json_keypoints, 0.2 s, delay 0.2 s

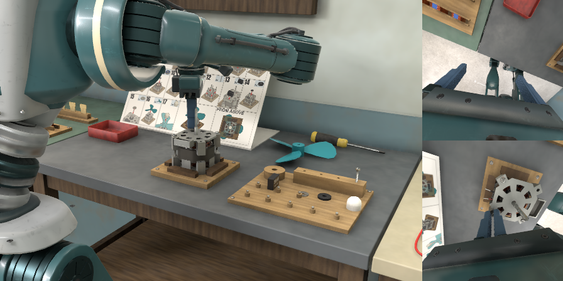R 420 -162 108, 0 -1 -100, -95 -31 0, 7. L 319 200 245, 0 0 -100, 0 -100 0, 110. Base. Camera -601 -595 435, 89 33 -32, 35 -93 1
{"right": {"points": [419.5, -160.1, 228.2, 432.7, -157.6, 108.2, 406.6, -166.0, 108.3]}, "left": {"points": [319.4, 199.6, 364.6, 319.5, 134.7, 244.6, 319.5, 264.7, 244.7]}, "base": [0.0, 0.0, 0.000]}

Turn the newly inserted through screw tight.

{"right": {"points": [418.8, -157.9, 227.1, 427.9, -164.9, 107.3, 411.2, -153.5, 107.0]}, "left": {"points": [319.7, 199.9, 364.7, 319.8, 134.9, 244.7, 319.8, 264.9, 244.7]}}
